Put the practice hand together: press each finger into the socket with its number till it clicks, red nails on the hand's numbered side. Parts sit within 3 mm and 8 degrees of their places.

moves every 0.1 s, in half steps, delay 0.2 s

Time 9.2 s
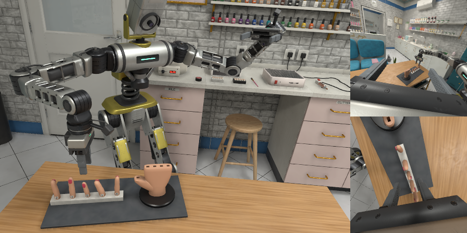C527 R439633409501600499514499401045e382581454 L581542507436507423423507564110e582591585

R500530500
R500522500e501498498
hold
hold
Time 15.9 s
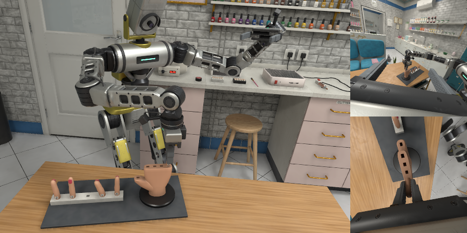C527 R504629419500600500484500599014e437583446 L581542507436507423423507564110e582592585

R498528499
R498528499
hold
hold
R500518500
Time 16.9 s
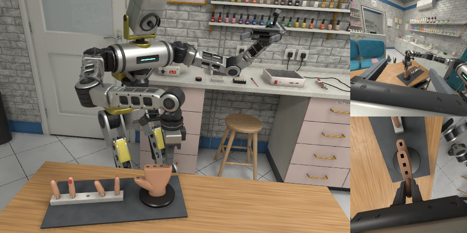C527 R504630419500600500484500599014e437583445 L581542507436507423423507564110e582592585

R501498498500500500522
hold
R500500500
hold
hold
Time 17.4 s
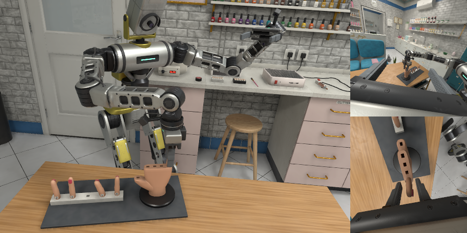C527 R504630419500600500484500599036e437583446 L581542507436507423423507564110e582591585

hold
R489506498
R476512495
R454516492
R437518490e436504492
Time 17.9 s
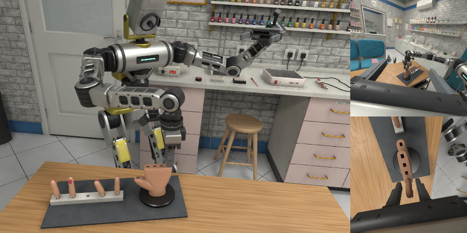C527 R501631419500600500484500599036e435584445 L581542507436507423423507564110e582592585

R418520487
R408522487500500500509
R404522486
R407520485
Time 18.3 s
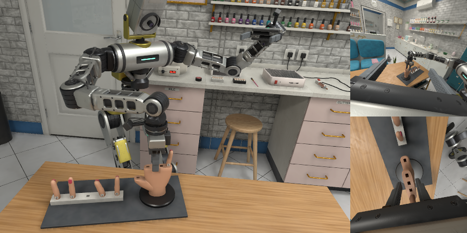C527 R487635417500600500484500599036e418585444 L581542507436507423423507564110e582591585

R415520488
R428520488
R448516492
R468512494
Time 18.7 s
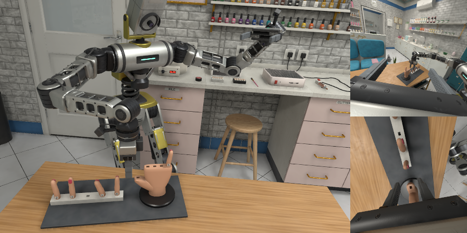C527 R468639414500600500484500599045e402586446 L581542507436507423423507564110e582591585

R486508498
hold
R500500500
hold
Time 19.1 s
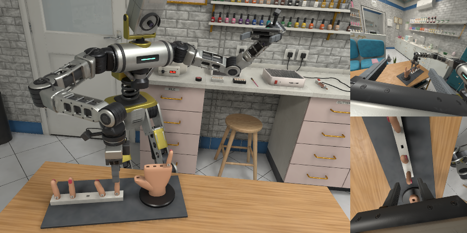C527 R462641413500600500484500599045e398587447 L581542507436507423423507564110e582591585

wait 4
R500522500
R501546498
R500558500
R500556500500500500489
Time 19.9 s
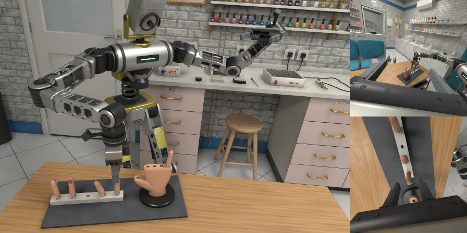C527 R462645413500600500484500599045e399588447 L581542507436507423423507564110e582591585

R500546500
R500532500
R500518500
hold
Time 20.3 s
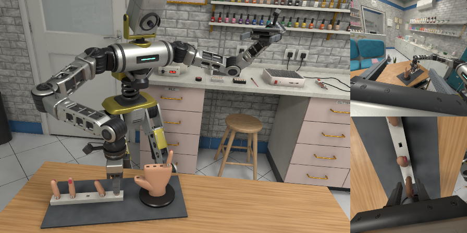C527 R462656413500600500484500599034e400592448 L581542507436507423423507564110e582591585

hold
R500498500500500500466
hold
hold
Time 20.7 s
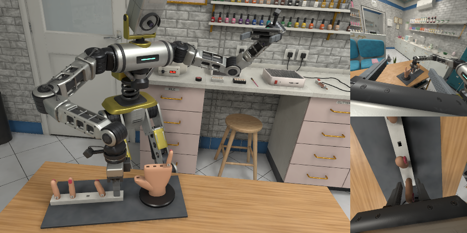C527 R462657413500600500484500599032e400592448 L581542507436507423423507564110e582591585

R500500500
hold
hold
R500478500
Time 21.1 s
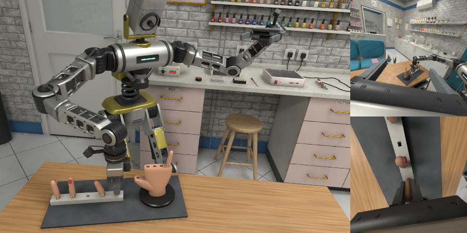C527 R462657413500600500484500599016e400592448 L581542507436507423423507564110e582591585

R500452500
R507430501
R520422504
R540416506
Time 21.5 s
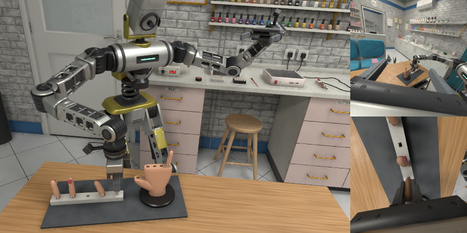C527 R462650413500600500484500599016e399589447 L581542507436507423423507564110e582591585

R556416509
R569418509e561466484
R577428511
R580444514
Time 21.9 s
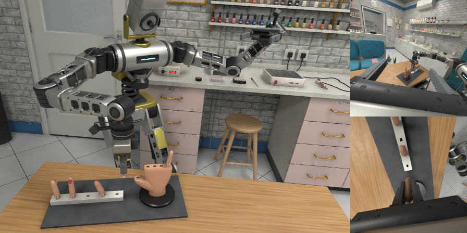C527 R472632414500600500484500599016e409583444 L581542507436507423423507564110e582591585

R580460514
R573474510
R563486510
R544494507
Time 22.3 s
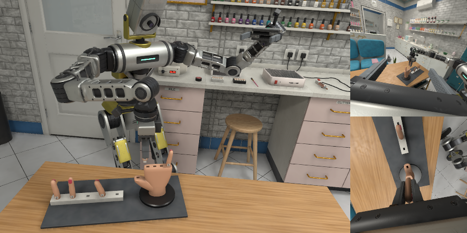C527 R489620417500600500484500599016e425579443 L581542507436507423423507564110e582591585

R526496504
R511498502
hold
hold
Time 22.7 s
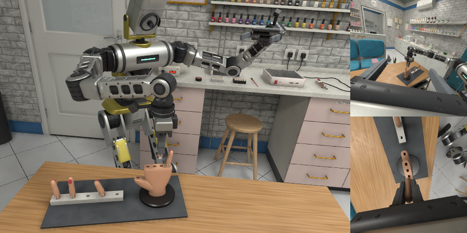C527 R498619418500600500484500599016e432578444 L581542507436507423423507564110e582591585

hold
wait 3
R500514500
R501526498
R501530498
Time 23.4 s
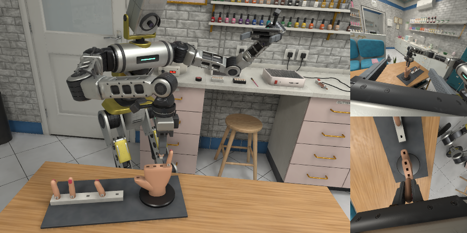C527 R498620418500600500484500599016e432578444 L581542507436507423423507564110e582591585

R502526501
R500522503
R500516500
R500514500
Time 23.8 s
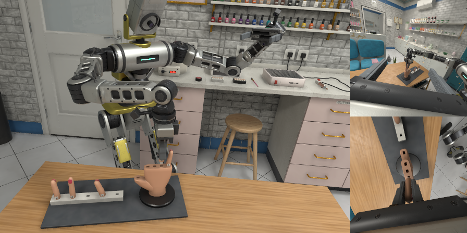C527 R498626419500600500484500599016e431581444 L581542507436507423423507564110e582591585

R500512500
R500508500
hold
R500500500
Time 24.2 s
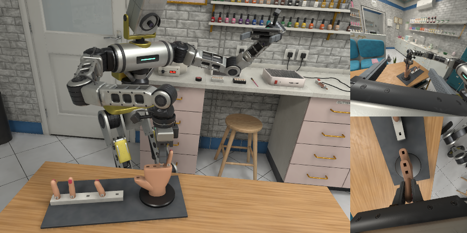C527 R498628418500600500484500599016e431582444 L581542507436507423423507564110e582591585

hold
R500502500
R500510500
R500518500
R498522499
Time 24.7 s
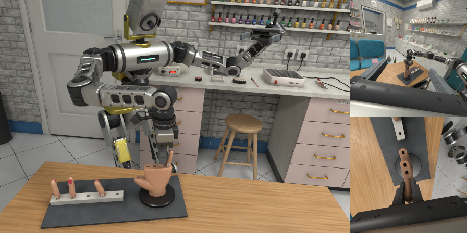C527 R498629418500600500484500599016e431582444 L581542507436507423423507564110e582591585

R498528499
R498528499
hold
hold
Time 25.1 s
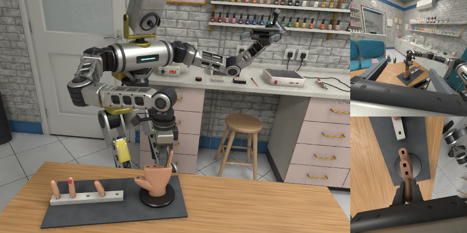C527 R498630419500600500484500599016e431583444 L581542508436507423423507564110e582591585

R498518499
R498508499
R498502499
R498498499
R498496499
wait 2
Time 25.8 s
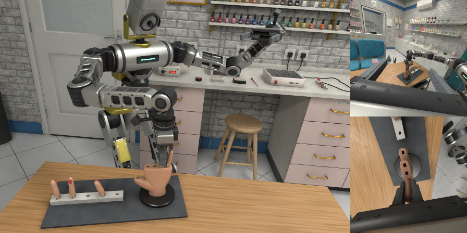C527 R498630419500600500484500599016e431583444 L581542507436507423423507564110e582592585

R498498499500500500520
R498500499
R500502500
hold
hold
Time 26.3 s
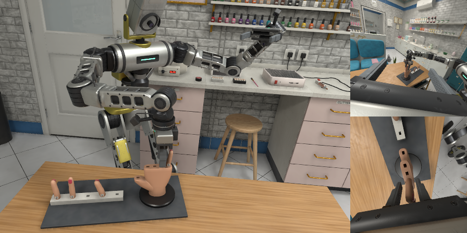C527 R498630418500600500484500599036e431583444 L581542507436507423423507564110e582591585

hold
R493500499500486500500
R481500497500470500500
R461502493500444500500
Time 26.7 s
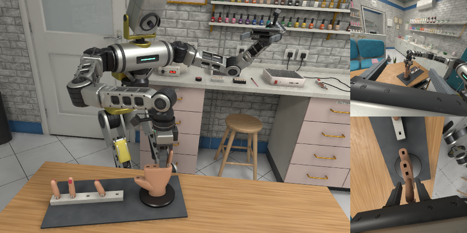C527 R498630418500600500480500598036e431583444 L581542507436507423423507564110e582591585

R444502491500422500500
R430502489500410500500
R423504489500404500509
R418506487502402501500
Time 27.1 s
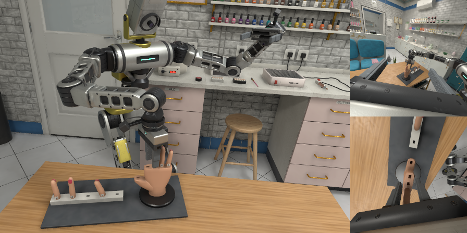C527 R486630416500600500433500574036e420583444 L581542507436507423423507564110e582591585

R420506486502402501500
R420508486500402500500
R418512487500402500500
R418514487500402500500
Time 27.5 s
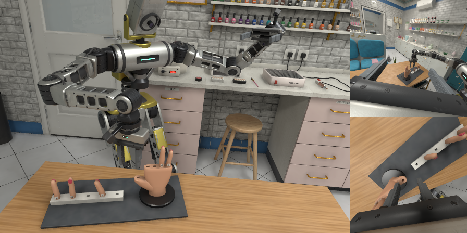C527 R469631414500600500401500510045e404583445 L581542507436507423423507564110e582591585

R421514487500402500500
R421514487500400500500
R418516487500400500500
R418516487500402500500
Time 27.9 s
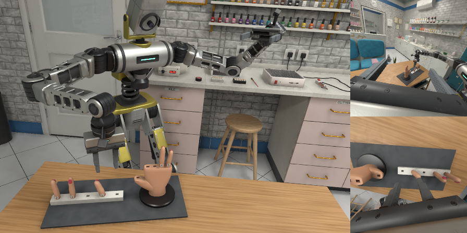C527 R451635411500600500420500440045e390583450 L581542507436507423423507564110e582591585

R421514487500404500500
R428514488500406500500
R438512489500412500500
R456512493500432500500
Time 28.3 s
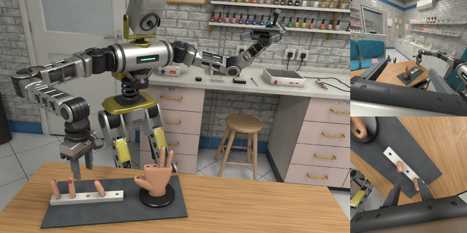C527 R434638408501600500480500402045e379582456 L581542507436507423423507564110e582591585

R474508496500456500500
R489504498499480502500
R496502499499494502500
hold
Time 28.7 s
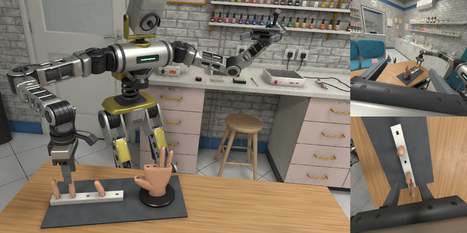C527 R427639407500600500515500401045e376581458 L581542507436507423423507564110e582591585

hold
hold
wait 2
R502524501e501498498
R500550503e501500498
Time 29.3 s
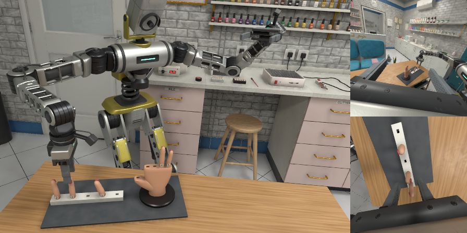C527 R427640407500600500516500401045e376581458 L581542507436507423423507564110e582591585

R499564502e505510497
R500562500500500500489
R500552500
R500536500
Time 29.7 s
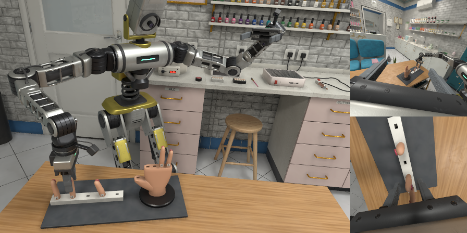C527 R427653407500600500516500401034e377583457 L581542507436507423423507564110e582591585

R500518500
hold
hold
R500500500500500500466
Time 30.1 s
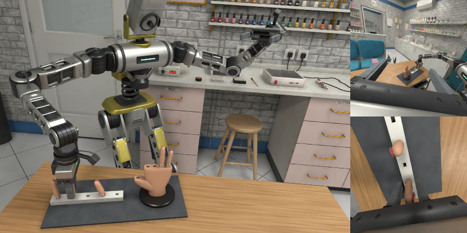C527 R427657407500600500516500401034e378584457 L581542507436507423423507564110e582591585

hold
hold
hold
hold
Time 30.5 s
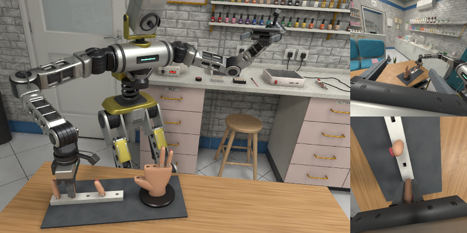C527 R427657407500600500516500401017e378584457 L581542507436507423423507564110e582591585

hold
R500480500
R503458500500502500500
R507442501500514500500
R516434503500530500500
R534432506501556498500
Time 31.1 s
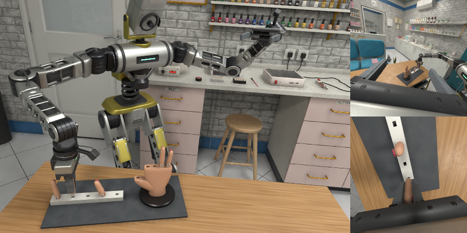C527 R428647407500600500508500400017e377583457 L581542507436507423423507564110e582591585

R552434508501578498500
R564442508500590500500
R570452511502596501500
R573460513502598501500
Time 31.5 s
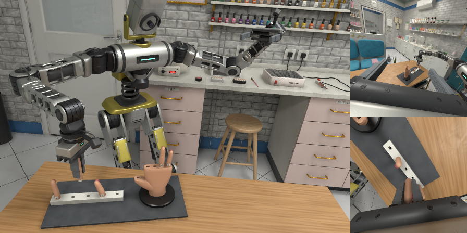C527 R438635409500600500460500409017e381581454 L581542507436507423423507564110e582591585

R575466512500600500500e552492474
R573472510500600500500e552490476
R573476510500598500500
R575480512500598500500
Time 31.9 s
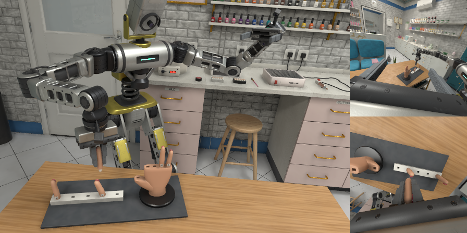C527 R454627411500600500408500460017e393580449 L581542507436507423423507564110e582591585

R575480512500598500500
R573482510500598500500
R573486510500598500500
R575488512500598500500
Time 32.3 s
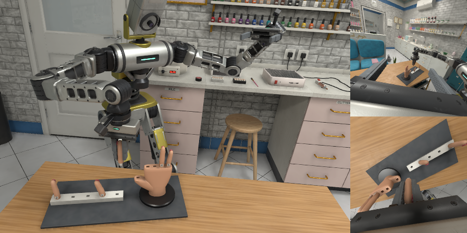C527 R470623414500600500405500532017e406580445 L581542507436507423423507564110e582591585

R572488512498598499500
R566488509498596499500
R556490509500588500500
R540492506500566500500
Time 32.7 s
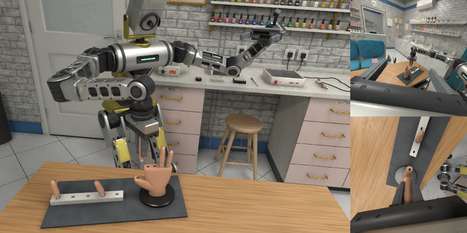C527 R487620417500600500458500591017e420579443 L581542507436507423423507564110e582591585

R524496503500542500500
R510498501500520500500
R502500501500506500500
hold
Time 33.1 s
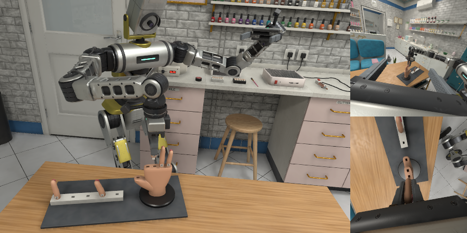C527 R492619417500600500484500599017e426579444 L581542507436507423423507564110e582591585

R500500500500500500500
hold
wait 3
R503512503
R506524502
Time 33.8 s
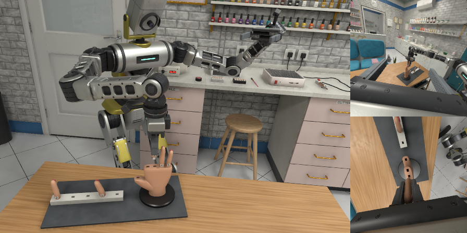C527 R492619417500600500484500599017e426579444 L581542507436507423423507564110e582591585

R504528501
R500526500
R499522502
R500518500
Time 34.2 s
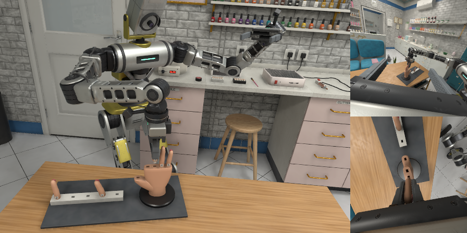C527 R492625418500600500484500599017e426581444 L581542507436507423423507564110e582591585

R500514500
R500512500
hold
hold
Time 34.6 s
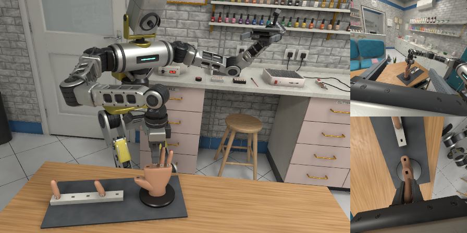C527 R492628418500600500484500599017e426583444 L581542507436507423423507564110e582591585

hold
R500510500
R500520500
R498522499
R498526499
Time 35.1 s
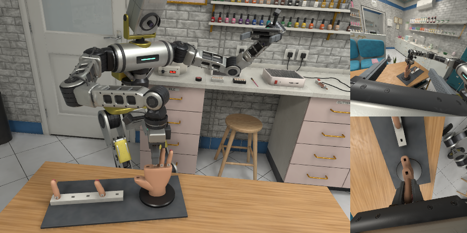C527 R492629418500600500484500599017e426583444 L581542507436507423423507564110e582591585

R498528499
R500526500
hold
hold
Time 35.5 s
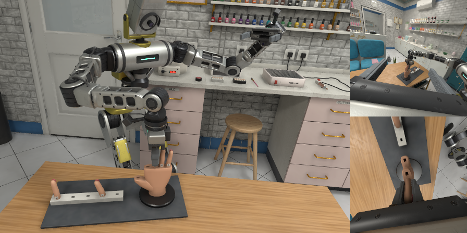C527 R492630418500600500484500599017e426583444 L581542508436507423423507564110e582591585

R500516500
R500508500e501494498
R500500500
R500496500
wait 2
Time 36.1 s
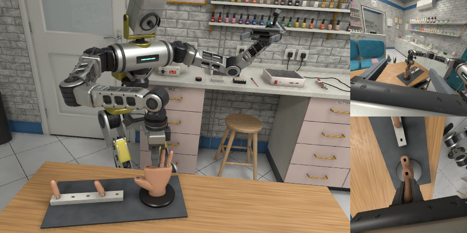C527 R492630418500600500484500599017e425582444 L581542507436507423423507564110e582591585

R500498500500500500519
R500500500
hold
hold
hold
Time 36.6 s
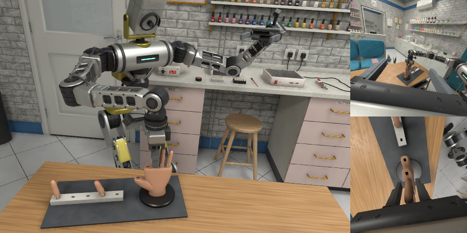C527 R492630418500600500484500599036e425582444 L581542507436507423423507564110e582591585

R489500498
R474500496
R453502493
R434506491
R417510486
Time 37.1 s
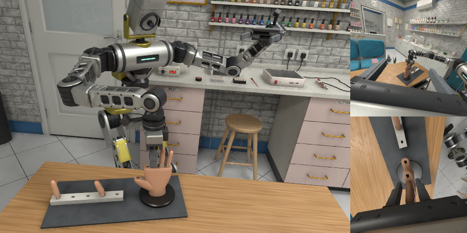C527 R487630417500600500484500599036e420583444 L581542507436507423423507564110e582591585

R405516484500500500509
R401526483
R402536484
R412540485
